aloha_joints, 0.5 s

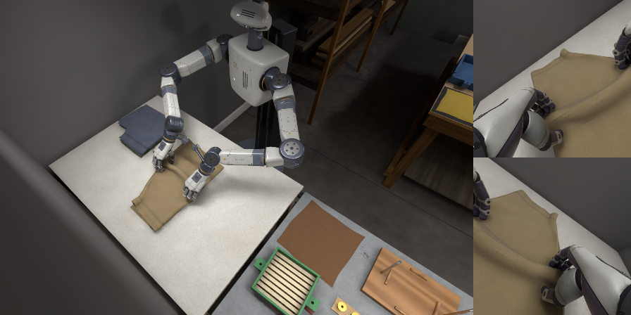R joints 81 8 -95 75 48 -62 71, 643 76 17, 1 6 -100, 99 16 2, 46, tips 16 21 124, 21 78 125, 5 86 125, -13 84 122, -26 83 111. L joints 70 58 -83 102 45 -56 68, 612 276 18, 6 -13 -99, -99 -16 -4, 44, tips 15 -20 124, 21 -80 126, 4 -78 125, -13 -77 122, -28 -82 111. Torso joints 615. Base. Camera 792 897 1061, -35 -50 -80, -81 59 -2
[1.217, 1.018, -1.443, 1.779, 0.793, -0.971, 1.180, 0.46, 0.015, -0.020, 0.124, 0.021, -0.080, 0.126, 0.004, -0.078, 0.125, -0.013, -0.077, 0.122, -0.028, -0.082, 0.111, 1.411, 0.136, -1.665, 1.301, 0.843, -1.078, 1.241, 0.48, 0.016, 0.021, 0.124, 0.021, 0.078, 0.125, 0.005, 0.086, 0.125, -0.013, 0.084, 0.122, -0.026, 0.083, 0.111, 0.615, 0.000, 0.000, 0.000]

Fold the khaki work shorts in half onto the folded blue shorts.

[1.214, 1.014, -1.446, 1.769, 0.800, -0.967, 1.176, 0.76, 0.015, -0.003, 0.124, 0.021, -0.086, 0.126, 0.004, -0.091, 0.125, -0.013, -0.089, 0.121, -0.028, -0.089, 0.109, 1.404, 0.132, -1.670, 1.293, 0.835, -1.071, 1.242, 0.20, 0.016, 0.032, 0.123, 0.020, 0.065, 0.124, 0.004, 0.070, 0.125, -0.013, 0.068, 0.122, -0.028, 0.070, 0.109, 0.614, 0.000, 0.000, 0.000]
